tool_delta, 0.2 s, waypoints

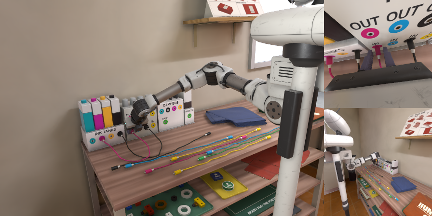R -183 474 1110, -33 74 59, 87 -1 49, 30. Base. Camera 532, -2 31 95, 100 6 0

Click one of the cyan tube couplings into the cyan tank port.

R500500498500500500500 B500500500
